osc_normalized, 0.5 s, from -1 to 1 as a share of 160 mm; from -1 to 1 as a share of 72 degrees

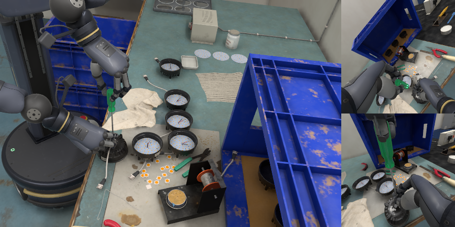R 604 -36 82, -8 70 -71, 99 11 0, 0, tips 16 39 124, 23 50 125, 6 51 125, -10 43 56, -22 42 51. L 613 -42 251, -4 2 -100, -89 -45 3, 11, tips 15 -34 124, 24 -58 125, 6 -61 125, -10 -43 56, -22 -42 50. Camera 1139 -360 743, -52 53 -67, 65 75 9

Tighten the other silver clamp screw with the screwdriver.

[0.000, -0.005, -0.003, 0.000, 0.000, 0.000, 1.00, -0.010, 0.001, 0.005, 0.000, 0.000, 0.000, 0.000, 0.000, 0.000, 0.000, 0.000, 0.000, 0.000, 0.000, 0.000, 0.001, -0.003, -0.001, 0.000, 0.001, 0.009, 1.00, -0.001, 0.004, 0.002, 0.000, -0.006, 0.002, 0.001, -0.006, 0.003, 0.000, 0.000, 0.000, 0.000, 0.000, 0.000]
